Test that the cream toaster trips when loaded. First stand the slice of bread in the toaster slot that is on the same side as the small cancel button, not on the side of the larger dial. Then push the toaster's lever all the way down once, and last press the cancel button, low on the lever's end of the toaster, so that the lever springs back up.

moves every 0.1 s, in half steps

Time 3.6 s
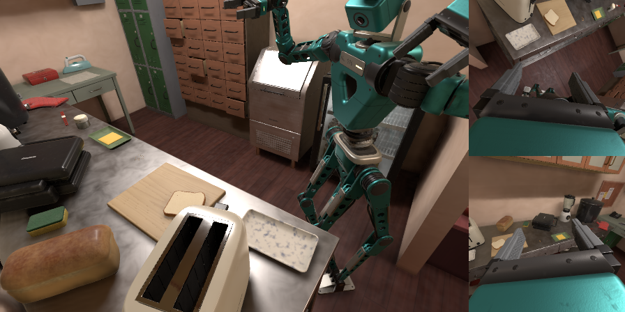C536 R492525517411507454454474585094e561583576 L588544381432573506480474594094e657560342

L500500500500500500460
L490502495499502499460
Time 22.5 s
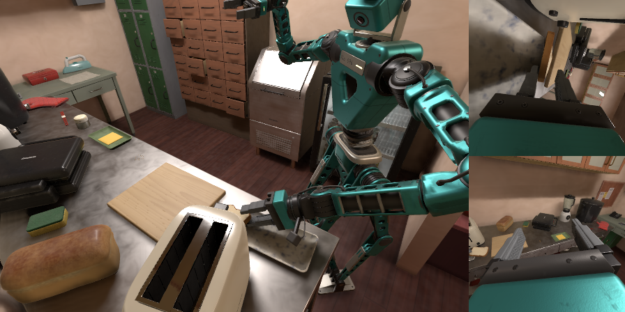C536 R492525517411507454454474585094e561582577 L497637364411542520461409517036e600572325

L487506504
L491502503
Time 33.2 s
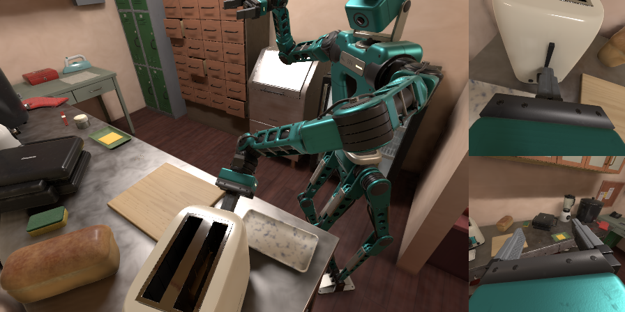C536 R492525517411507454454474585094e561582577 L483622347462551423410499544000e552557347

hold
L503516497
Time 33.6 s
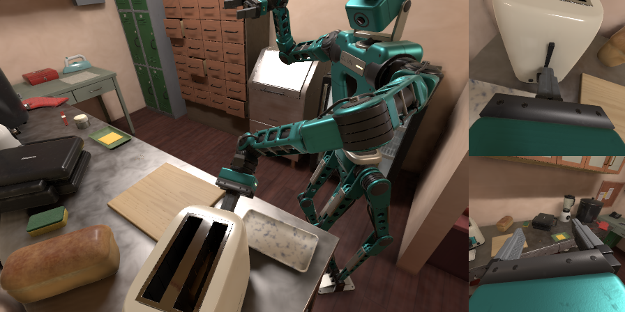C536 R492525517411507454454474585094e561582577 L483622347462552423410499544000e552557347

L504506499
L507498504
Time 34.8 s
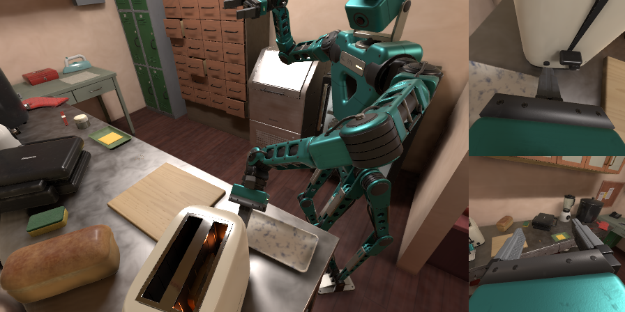C536 R492525517411507454454474585094e561582577 L491638347466563430410500544000e556563343

L494510481e501498499
L496506484
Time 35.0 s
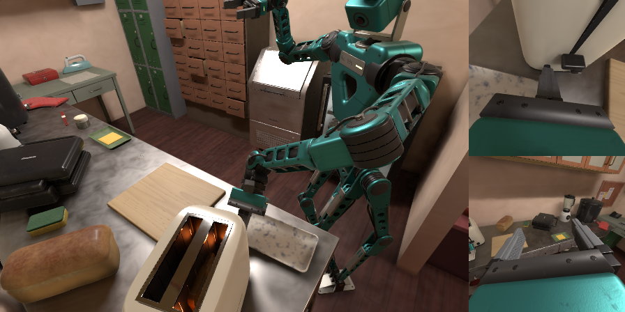C536 R492525517411507454454474585094e561582577 L491639345466563430410500544000e556563343

L496504490
Le503506497
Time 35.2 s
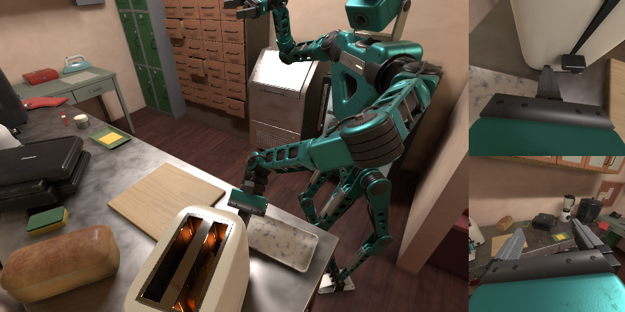C536 R492525517411507454454474585094e561582577 L490639345466563430410500544000e556563343

L497502491
hold
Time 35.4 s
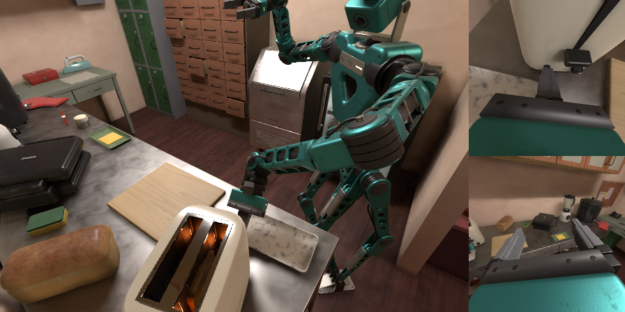C536 R492525517411507454454474585094e561582577 L490639345466563431410500544000e556563343

hold
hold
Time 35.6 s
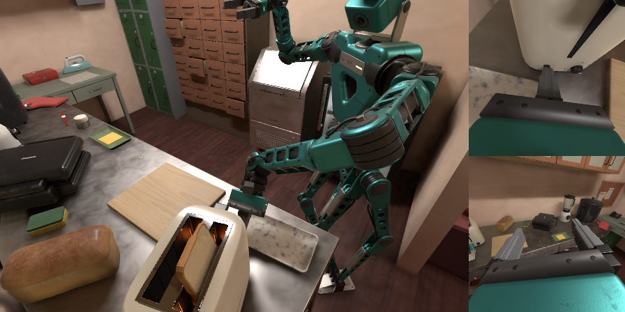C536 R492525517411507454454474585094e561582577 L490639344466563431410500544000e556563343

hold
hold
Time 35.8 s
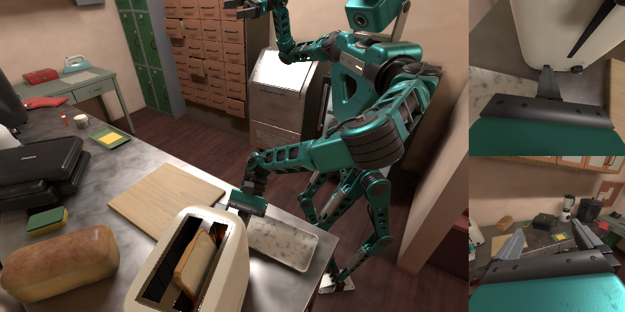C536 R492525517411507454454474585094e561582577 L490639344466563431410500544000e556563343

hold
hold
L501494499
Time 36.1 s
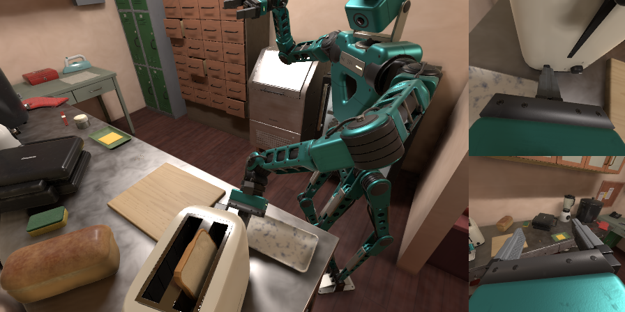C536 R492525517411507454454474585094e561582577 L490639344466563431410500544000e556563343

L504490507
L509482522
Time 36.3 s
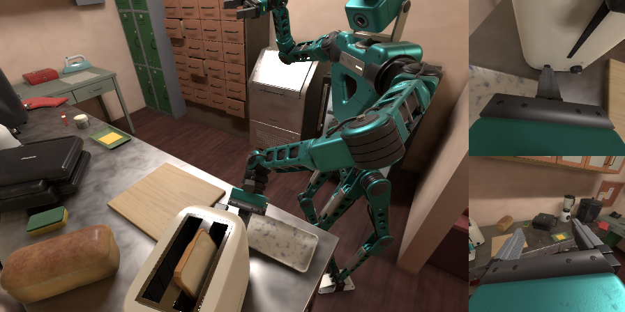C536 R492525517411507454454474585094e561582577 L491638345466563430410500544000e556563343

L516472537501500499500
L517464544
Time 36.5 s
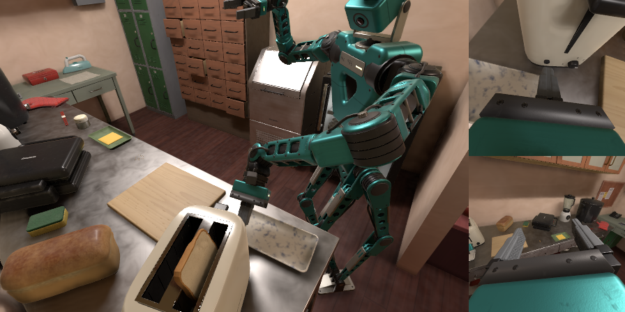C536 R492525517411507454454474585094e561582577 L493634350466564431410500544000e556562343

L517458547503500497540
L515450551504500499540
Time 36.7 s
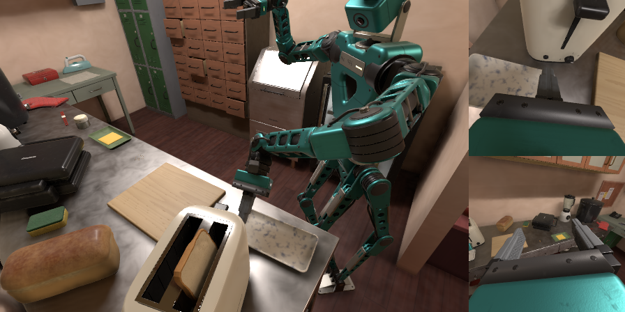C536 R492525517411507454454474585094e561582577 L495629355467565432410500544000e556560343

L514444553504500499540
L511444550501500499540
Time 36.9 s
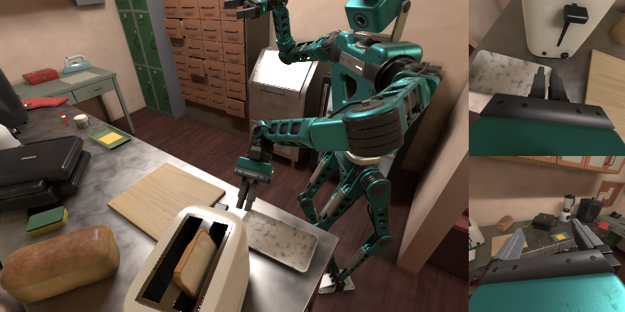C536 R492525517411507454454474585094e561582577 L496623361467566433410500544017e555557344

L510448543501500499540
L509462533501500499540
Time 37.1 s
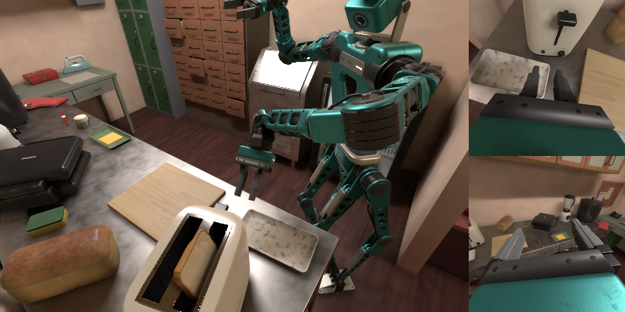C536 R492525517411507454454474585094e561582577 L497618366467566433410500544035e554555345

L505476520501500499540
L503490509501498499540
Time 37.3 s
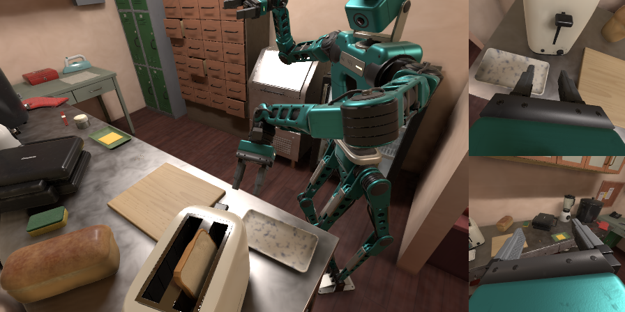C536 R492525517411507454454474585094e561582577 L498616367467567433410500544049e554553346

L500498503500498500540
L500502500500500500536
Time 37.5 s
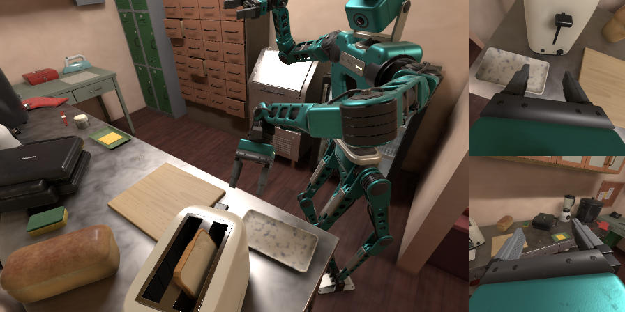C536 R492525517411507454454474585094e561582577 L498616368468567433410500543071e553553346

hold
hold
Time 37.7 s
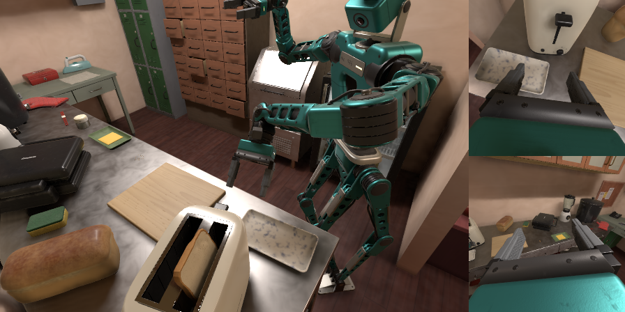C536 R492525517411507454454474585094e561582577 L498616368468567433410500544089e553553346

hold
hold
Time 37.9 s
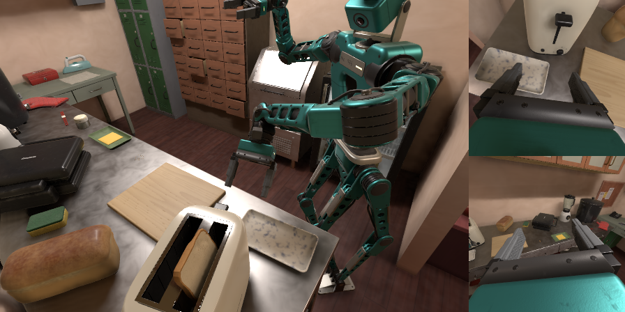C536 R492525517411507454454474585094e561582577 L498616368468567433410500544094e553553346

hold
hold
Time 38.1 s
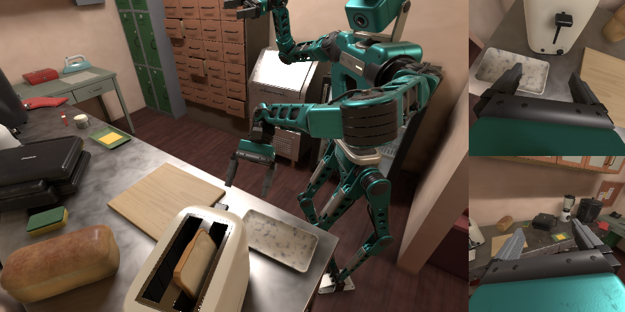C536 R492525517411507454454474585094e561582577 L498616368468567433410500544094e553553346

hold
hold
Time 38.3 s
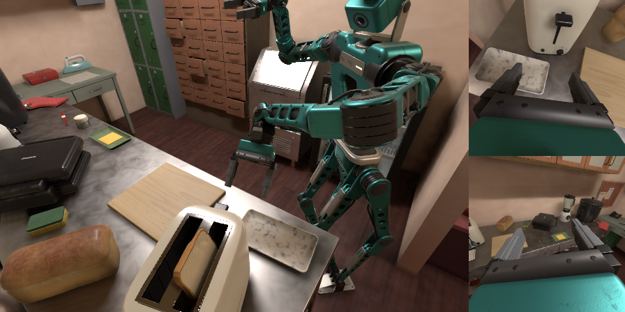C536 R492525517411507454454474585094e561582577 L498616368468567433410500544094e553553346

hold
hold
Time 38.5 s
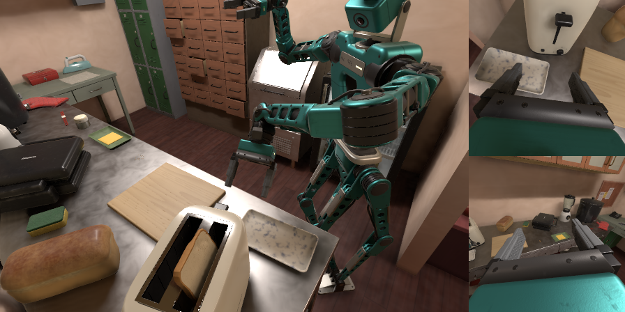C536 R492525517411507454454474585094e561582577 L498616368468567433410500544094e553553346

done
